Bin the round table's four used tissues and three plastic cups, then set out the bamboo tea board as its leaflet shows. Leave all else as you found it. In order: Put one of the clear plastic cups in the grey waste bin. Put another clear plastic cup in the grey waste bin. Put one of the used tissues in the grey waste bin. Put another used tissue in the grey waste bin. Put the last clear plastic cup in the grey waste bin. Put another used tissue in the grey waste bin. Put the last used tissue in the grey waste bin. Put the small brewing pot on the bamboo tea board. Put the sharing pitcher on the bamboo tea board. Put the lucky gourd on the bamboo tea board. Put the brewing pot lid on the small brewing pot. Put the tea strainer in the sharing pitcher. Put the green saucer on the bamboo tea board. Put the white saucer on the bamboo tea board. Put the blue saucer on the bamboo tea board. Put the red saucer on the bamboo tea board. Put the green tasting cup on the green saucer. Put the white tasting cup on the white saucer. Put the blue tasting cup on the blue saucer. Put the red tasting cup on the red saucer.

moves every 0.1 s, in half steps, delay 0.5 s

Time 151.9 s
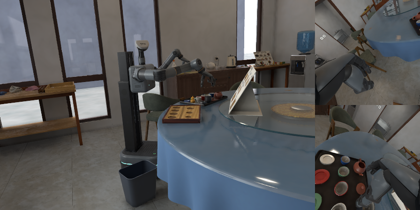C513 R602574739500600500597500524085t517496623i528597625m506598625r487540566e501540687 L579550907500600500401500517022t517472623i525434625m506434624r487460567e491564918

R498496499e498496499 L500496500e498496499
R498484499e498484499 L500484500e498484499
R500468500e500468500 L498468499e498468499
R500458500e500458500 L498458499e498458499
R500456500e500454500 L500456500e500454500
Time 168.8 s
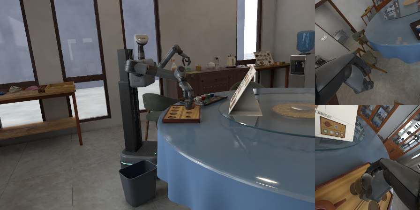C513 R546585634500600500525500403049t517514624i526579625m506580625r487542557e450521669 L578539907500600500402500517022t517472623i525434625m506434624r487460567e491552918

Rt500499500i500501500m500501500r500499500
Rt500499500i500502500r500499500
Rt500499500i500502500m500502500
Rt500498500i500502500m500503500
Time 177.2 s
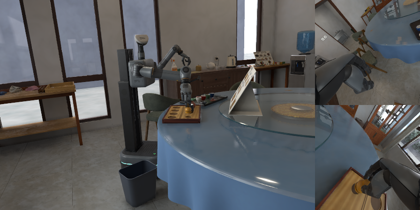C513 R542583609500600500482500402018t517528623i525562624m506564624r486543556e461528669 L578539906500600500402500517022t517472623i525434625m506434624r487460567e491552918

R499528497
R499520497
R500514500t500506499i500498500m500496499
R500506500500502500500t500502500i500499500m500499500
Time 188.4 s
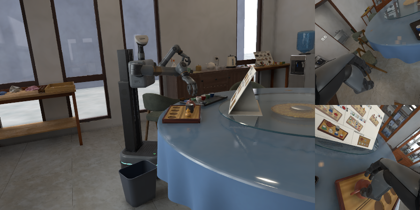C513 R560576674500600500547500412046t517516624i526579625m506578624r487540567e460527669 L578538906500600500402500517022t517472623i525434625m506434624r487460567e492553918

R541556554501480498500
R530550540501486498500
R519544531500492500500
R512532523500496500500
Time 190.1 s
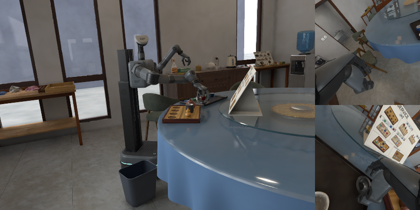C513 R584598706500600500573500431068t516504624i527589625m506589624r487540567e486544678 L578539907500600500402500517022t517472623i525434625m506434624r487460567e492553918

Rt500504500i500495500m500495500
Rt500499500i500495500m500500501
Ri500499500m500501500
Rt501505500i500499500m500498500
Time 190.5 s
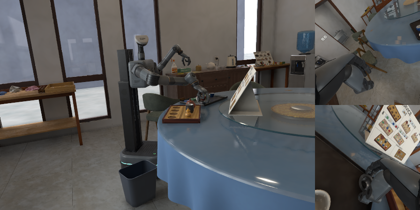C513 R584601706500600500573500431058t516510624i527584625m506584624r487540567e486546678 L578539907500600500402500517022t517472623i525434625m506434624r487460567e492553918

Rt501510500i500497500m500495499r500500497
Rt501513499i500495500m500493499
R500486500i500494499r500500497
R499464497t500512499i499493499m500492499r500500497
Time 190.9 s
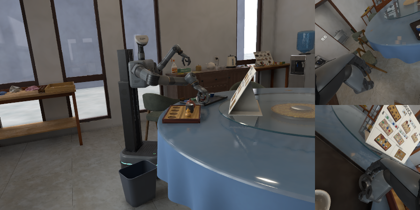C513 R584601706500600500573500431055t516510624i527580625m506582625r487540567e486546678 L578539907500600500402500517022t517472623i525434625m506434624r487460567e492553918

R495444487500504500500r500500497
R487432470500510500500r500500497e487460485
R476424445500516500500r500500497
R465424423500524500500
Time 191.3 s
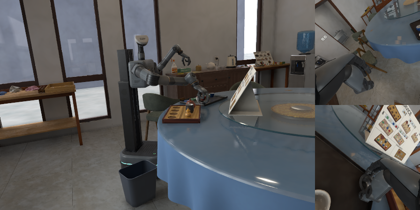C513 R584600706500600500573500431051t517513624i527579625m506581625r487540564e486546678 L579539906500600500402500517022t517472623i525434625m506434624r487460567e492553918

R455432405500532500500r500501498
R449442394500534500500
R444458387502536501500
R439476382500536500500r500501499e442466487
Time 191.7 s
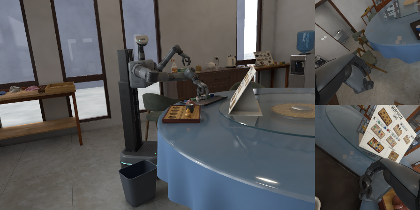C513 R582586699500600500568500427051t516512624i526579624m506581625r487540560e482539675 L579539907500600500401500517022t517472623i525434625m506434624r487460567e492553918

R437490386499536502500e444470488
R437498388499536502500e450476493
R442502395499534502500e456480495
R449504404500530500500
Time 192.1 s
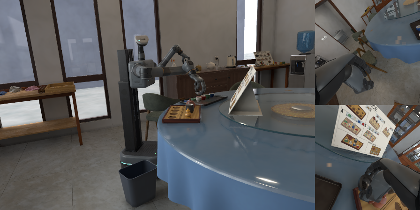C513 R571574677500600501547500412051t516512624i526579624m506581625r487541558e471531671 L578539907500600500402500517022t517472623i525434625m506434624r487460567e492553918

R457500419498524499500
R463504435497516501500
R471502447500508500500
R478504461500504500500
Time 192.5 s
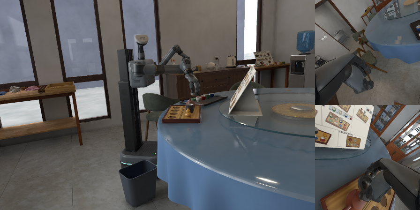C513 R557573652500600501522501402051t516512624i526579624m506581625r487542557e459525669 L578539906500600500402500517022t517472623i525434625m506434624r487460567e492553918

R486502474
hold
hold
hold
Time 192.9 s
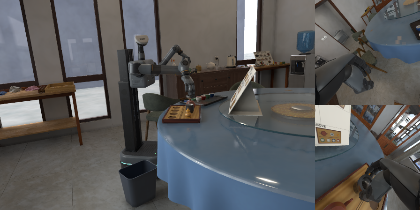C513 R549574637500600501509501400051t516512624i526579624m506581625r487542557e454523669 L578538906500600500402500517022t517472623i525434625m506434624r487460567e492553918

hold
R502518501
R504538502
R504546502
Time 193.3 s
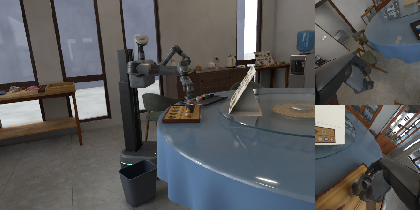C513 R547574634500600500509500400051t516512624i526579624m506581625r487542557e453523669 L578539906500600500402500517022t517472623i525434625m506434624r487460567e492553918

R502542501
R500532500
R500522500t501509499i500496500m500495499
R500510500t500503500i500499500m500498500
Rt500499500i500501500m500501500
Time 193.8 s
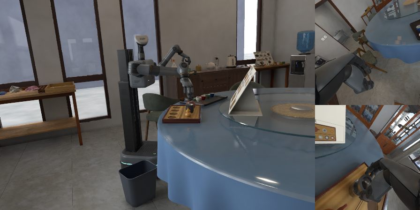C513 R548579634500600500509500400051t516512624i526579624m506581625r487542557e454525669 L578539907500600500402500517022t517472623i525434625m506434624r487460567e492553918

Rt500499500i500501500m500501500
Rt500499500i500502500m500502500
Rt500498500i500503500m500502500
Rt500496500i500504500m500504500
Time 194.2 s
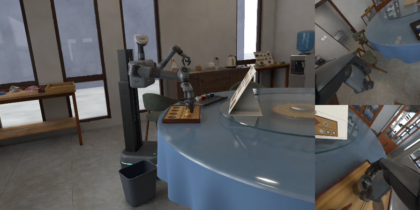C513 R548585634500600500509500400051t516512624i526579625m506581625r487542557e454527669 L578539907500600500402500517022t517472623i525434625m506434624r487460567e492553918

Rt500497500i500504500m500503500r500499502
Rt501499500r500499505
Rr500498506
R500498500r500499506
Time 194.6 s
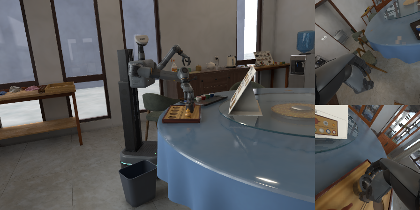C513 R548586634500600500509500400055t516510624i527581625m506583625r487542557e454527669 L578539907500600500402500517022t517472623i525434625m506434624r487460567e492553918

R498484504r500500504
R499470513500496500500t500498500i500503500m500502500r500500503
R503462532500488500500
R507462553498480499500
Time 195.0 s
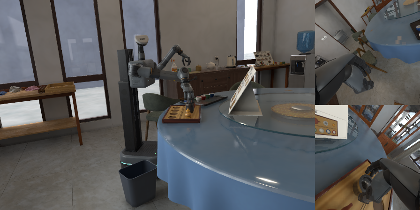C513 R548586634500600500509500400061t516507624i527585625m506586625r487541561e454527669 L578539906500600500402500517022t517472623i525434625m506434624r487460567e492553918

R518466576496470500500
R528472594497460501500e499484502
R535482608498454499500
R536492615498450499500
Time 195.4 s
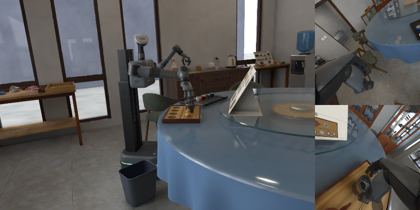C513 R548581636500600500511500401063t517507624i527587625m506587625r487540566e453525669 L579539906500600500402500517022t517472623i525434625m506434624r487460567e492553918

R535504621500450500500
R537510627502452501500
R535516630502452501500e536526499
R535520630503452499500e541528501
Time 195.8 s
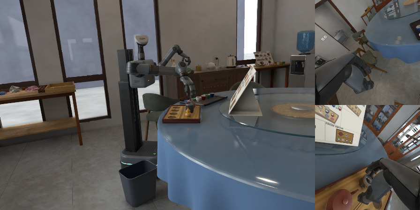C513 R553574654501600498536497407065t517506624i527588625m506588625r487540566e451521669 L578538906500600500402500517022t517472623i525434625m506434624r487460567e492552918

R532524633504452500500e548532502
R530526632504452502500e556536508
R525528628502452501500
R522530626502450501500
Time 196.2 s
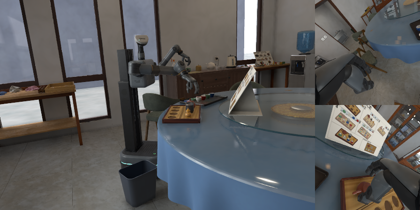C513 R560575681502600497567497426065t517506624i527588625m506588625r487540566e457526669 L578538906500600500401500517022t517472623i525434625m506434624r487460567e492552918

R516532624502450501500
R512536619502452501500
R507538606500456500500e545530522
R505536595500460500500e540522523
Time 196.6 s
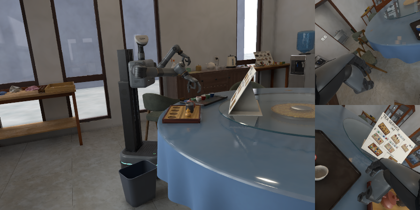C513 R567581710501600500589498455065t517506624i527588625m506588625r487540566e469534671 L578539907500600500402500517022t517472623i525434625m506434624r487460567e492553918

R503532580500466500500
R504530563500472500500
R508526545502480501500
R507520532502486501500
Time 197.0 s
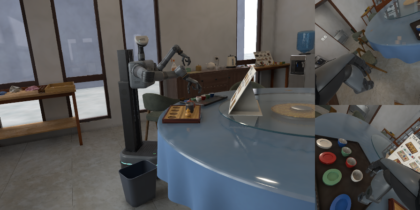C513 R571588737501600500600499491065t517506624i527588625m506588625r487540566e481542675 L578538907500600500401500517022t517472623i525434625m506434624r487460567e492553918

R504510515
R501504503500498500500
hold
hold
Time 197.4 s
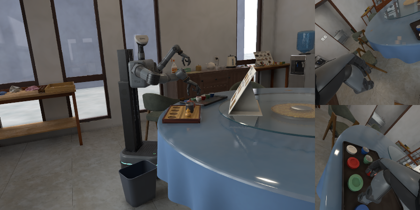C513 R572595754500600500599500515065t517506624i527588625m506588625r487540566e489547680 L578539907500600500402500517022t517472623i525434625m506434624r487460567e492553918

R496516498501500498500
R495534498
R495536498501500498500
R498526499t500502500i500497500m500497500
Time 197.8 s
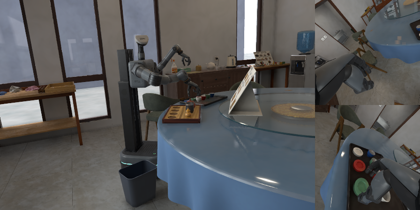C513 R573597756500600500598500520065t517506624i527588625m506588625r487540566e490548681 L578539907500600500402500517022t517472623i525434625m506434624r487460567e492552918

R500512500t500505500i500495500m500495500
R499504502i500495500m500495500
Rt500504500i500495500m500495500
Rt500504500i500495500m500495500
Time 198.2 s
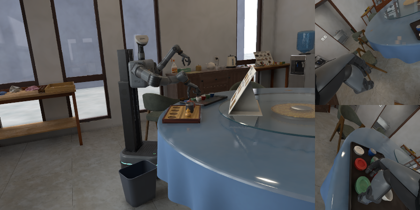C513 R572602756501600500598499520065t517506624i527588625m506588625r487540566e488551681 L578539907500600500402500517022t517472623i525434625m506434624r487460567e492552918

Rt500504500i500495500m500495500
Rt500499500i500495500m500500499
Ri500499500m500499499
Rt500505500i500499500m500497499
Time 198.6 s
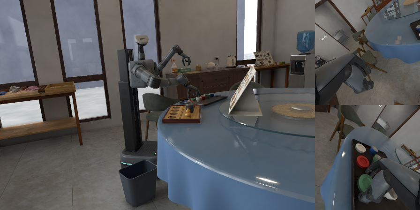C513 R572604756501600501598499520056t517510624i527583625m506583625r487540566e488552681 L579539907500600500402500517022t517472623i525434625m506434624r487460567e492552918

Rt501511499i500497499m500495499r500500497
R501496498t501514499i500495499m500494499
R499476497m500494499r500500497
R498456495i500494500m500492499r500500497
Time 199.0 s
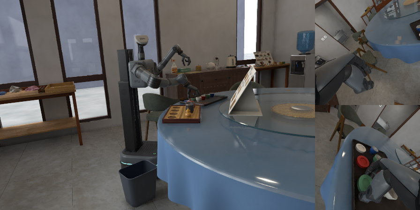C513 R572604756501600501598499520053t517509624i526578625m506581624r487540566e488552681 L578539907500600500402500517022t517472623i525434625m506434624r487460567e492552918

R494442480500494500500r500500497
R488438459500488500500r500500497e467444467
R480438432500480500500
R473444409499476502500t500513499m500493499r500501497
R469460389499476502500
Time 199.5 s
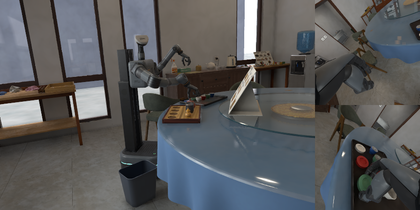C513 R572601756501600501598499520050t517512624i526578624m506580624r487540563e488549680 L579539906500600500402500517022t517472623i525434625m506434624r487460567e492552918

R468474378499480502500
R465492374499484502500r500501499
R460504374499488502500
R445512379501492503500
